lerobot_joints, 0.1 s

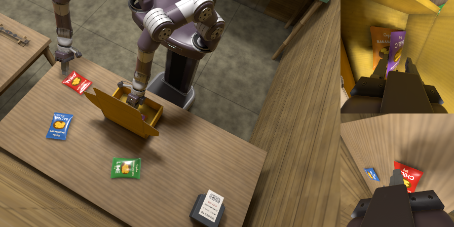R joints 35 59 23 84 -73 -30 113, 510 -375 56, 55 19 -81, -77 -25 -59, 0. L joints -24 35 52 85 41 -26 79, 480 70 76, 54 7 -84, 83 11 54, 50. Torso joints 780. Base. Camera 778 423 1114, -37 -17 -91, -58 81 8
{"right_j1.pos": 35.0, "right_j2.pos": 58.9, "right_j3.pos": 23.0, "right_j4.pos": 84.5, "right_j5.pos": -72.6, "right_j6.pos": -29.7, "right_j7.pos": 112.7, "right_grip.pos": 0, "left_j1.pos": -24.2, "left_j2.pos": 35.2, "left_j3.pos": 51.5, "left_j4.pos": 84.7, "left_j5.pos": 40.8, "left_j6.pos": -26.0, "left_j7.pos": 79.3, "left_grip.pos": 53, "t1.pos": 779.7, "forward.pos": 0.0, "left.pos": 0.0, "turn_left.pos": 0.0}

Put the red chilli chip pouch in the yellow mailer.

{"right_j1.pos": 35.0, "right_j2.pos": 58.9, "right_j3.pos": 23.0, "right_j4.pos": 84.5, "right_j5.pos": -72.6, "right_j6.pos": -29.7, "right_j7.pos": 112.7, "right_grip.pos": 0, "left_j1.pos": -25.2, "left_j2.pos": 33.8, "left_j3.pos": 52.2, "left_j4.pos": 86.8, "left_j5.pos": 41.3, "left_j6.pos": -24.0, "left_j7.pos": 80.1, "left_grip.pos": 53, "t1.pos": 779.8, "forward.pos": 0.0, "left.pos": 0.1, "turn_left.pos": 0.0}
